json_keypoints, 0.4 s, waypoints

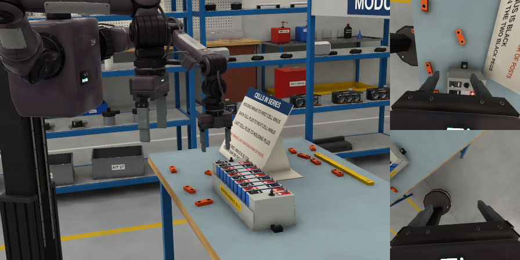R 454 -379 366, 0 0 -100, 0 -100 0, 110. L 452 289 136, 0 -1 -100, 88 48 0, 76. Base. Camera 808 -1437 638, -23 94 -24, 97 23 -3
{"right": {"points": [454.3, -379.0, 485.7, 454.0, -314.0, 365.8, 454.0, -444.0, 365.7]}, "left": {"points": [451.7, 289.7, 255.6, 494.3, 311.9, 135.7, 410.2, 266.2, 135.6]}, "base": [0.0, 0.0, 0.000]}

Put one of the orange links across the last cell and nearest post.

{"right": {"points": [454.8, -378.4, 485.6, 454.5, -313.3, 365.7, 454.5, -443.3, 365.6]}, "left": {"points": [337.3, 368.5, 204.7, 363.1, 380.8, 84.5, 310.8, 354.6, 84.9]}, "base": [0.1, 0.1, 0.000]}
